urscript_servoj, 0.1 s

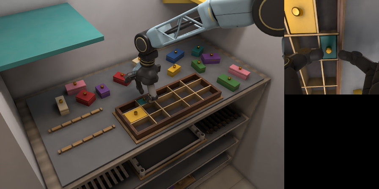R joints -3 37 -6 90 7 50 16, 800 -6 74, 4 3 -100, 93 -38 3, 30, tips 0 -29 158, 30 120 161, 0 24 160, -30 120 161. Torso joints 443. Camera 316 611 793, 46 -58 -67, -78 -63 0
servoj([-0.0466, 0.6479, -0.0967, 1.5759, 0.1161, 0.8801, 0.2863])
rq_move(205)
set_thumb([0.000, -0.029, 0.158])
set_index([0.030, 0.120, 0.161])
set_middle([0.000, 0.024, 0.160])
set_ring([-0.030, 0.120, 0.161])
set_torso([0.443])

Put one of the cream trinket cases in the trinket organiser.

servoj([-0.0039, 0.6837, -0.0701, 1.4645, 0.0526, 0.9692, 0.1170])
rq_move(209)
set_thumb([0.000, -0.027, 0.158])
set_index([0.030, 0.125, 0.157])
set_ring([-0.030, 0.124, 0.158])
